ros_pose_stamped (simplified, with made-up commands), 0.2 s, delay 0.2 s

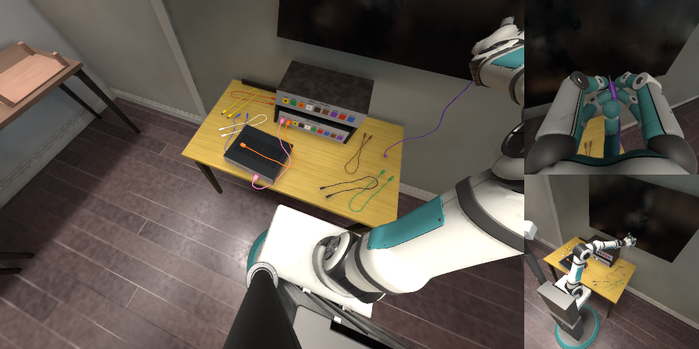R 766 -224 1342, 90 -39 -20, -40 -54 -74, 23, tips 0 -22 147, 21 -7 147, 10 11 147, 12 -17 93, -7 -3 142. Base. Camera -2 209 1637, 39 16 -91, 37 -93 0
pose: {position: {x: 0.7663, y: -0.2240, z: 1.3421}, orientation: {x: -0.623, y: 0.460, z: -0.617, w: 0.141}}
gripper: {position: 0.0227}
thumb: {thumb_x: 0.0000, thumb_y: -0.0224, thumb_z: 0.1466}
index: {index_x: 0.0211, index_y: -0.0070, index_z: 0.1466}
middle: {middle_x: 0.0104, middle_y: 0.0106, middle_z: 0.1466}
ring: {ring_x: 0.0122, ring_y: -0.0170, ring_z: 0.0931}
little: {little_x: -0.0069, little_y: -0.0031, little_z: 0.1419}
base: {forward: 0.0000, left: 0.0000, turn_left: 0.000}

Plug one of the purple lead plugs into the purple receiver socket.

pose: {position: {x: 0.7632, y: -0.2210, z: 1.3347}, orientation: {x: -0.626, y: 0.461, z: -0.614, w: 0.139}}
gripper: {position: 0.0076}
thumb: {thumb_x: 0.0000, thumb_y: -0.0228, thumb_z: 0.1465}
index: {index_x: 0.0208, index_y: -0.0074, index_z: 0.1467}
middle: {middle_x: -0.0017, middle_y: -0.0013, middle_z: 0.1369}
ring: {ring_x: 0.0120, ring_y: -0.0167, ring_z: 0.0936}
little: {little_x: 0.0049, little_y: 0.0064, little_z: 0.1317}
